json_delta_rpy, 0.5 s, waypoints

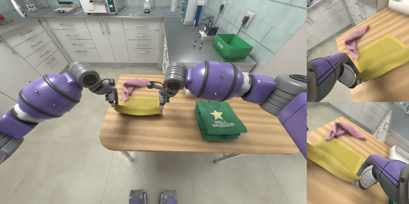R 459 -41 884, -35 9 -93, 94 -1 -35, 0, tips 16 39 124, 17 55 124, 7 45 63, -10 44 55. L 472 193 883, -36 -9 -93, -93 1 36, 0, tips 16 -38 123, 16 -55 124, 7 -45 63, -11 -43 55. Base. Head 0 52. Camera 161 0 1310, 62 0 -78, 0 -100 0

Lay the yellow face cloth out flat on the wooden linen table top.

{"right": {"position": {"x": 32.7, "y": -1.2, "z": -6.7}, "rotation": {"roll": 0.1, "pitch": 8.3, "yaw": 0.1}, "thumb": {"thumb_x": 0.3, "thumb_y": 14.1, "thumb_z": -5.1}, "index": {"index_x": 1.5, "index_y": -12.7, "index_z": -5.0}, "middle": {"middle_x": -0.1, "middle_y": -0.2, "middle_z": 0.7}, "ring": {"ring_x": 0.0, "ring_y": 0.1, "ring_z": 0.0}}, "left": {"position": {"x": 33.9, "y": -1.3, "z": -7.0}, "rotation": {"roll": 0.2, "pitch": 8.4, "yaw": -0.2}, "thumb": {"thumb_x": 0.0, "thumb_y": -12.3, "thumb_z": -4.3}, "index": {"index_x": 1.9, "index_y": 11.5, "index_z": -4.7}, "middle": {"middle_x": 0.0, "middle_y": -0.1, "middle_z": 0.0}, "ring": {"ring_x": 0.5, "ring_y": 0.6, "ring_z": 0.5}}, "base": {"forward": -0.1, "left": 0.0, "turn_left": 0.0}}
